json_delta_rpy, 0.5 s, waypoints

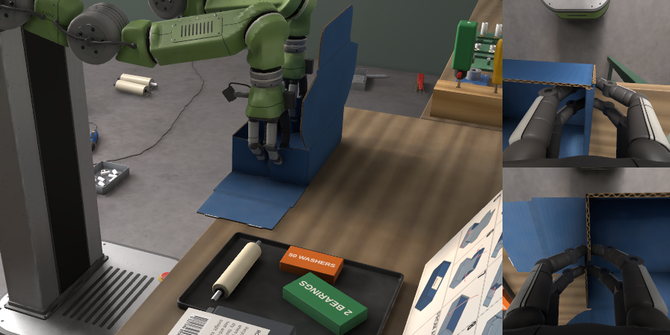R 521 -98 804, 8 0 -100, 0 100 0, 1, tips 18 -4 143, 18 13 143, -18 8 144, -18 -10 144. L 477 128 792, 0 -9 -100, 0 100 -9, 4, tips 19 17 143, 18 -3 144, -18 -3 144, -18 16 144. Base. Camera 933 -1233 1409, -33 82 -46, 93 38 1

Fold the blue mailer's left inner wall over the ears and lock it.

{"right": {"position": {"x": 4.4, "y": 4.6, "z": 33.4}, "rotation": {"roll": 0.3, "pitch": 4.9, "yaw": -0.8}, "grip": 0.44, "thumb": {"thumb_x": 0.0, "thumb_y": -31.5, "thumb_z": 3.1}, "index": {"index_x": 0.0, "index_y": 28.0, "index_z": 2.9}, "middle": {"middle_x": 0.0, "middle_y": 28.0, "middle_z": 2.9}, "ring": {"ring_x": 0.0, "ring_y": -27.9, "ring_z": 2.9}}, "left": {"position": {"x": -1.0, "y": 2.2, "z": -1.2}, "rotation": {"roll": -6.8, "pitch": 0.0, "yaw": -0.5}, "grip": 0.00, "thumb": {"thumb_x": 0.0, "thumb_y": -6.0, "thumb_z": -2.0}, "index": {"index_x": 0.0, "index_y": 17.0, "index_z": -10.0}, "middle": {"middle_x": 0.0, "middle_y": 17.1, "middle_z": -10.0}, "ring": {"ring_x": 0.0, "ring_y": -15.1, "ring_z": -5.1}}, "base": {"forward": 0.0, "left": -0.1, "turn_left": 0.0}}
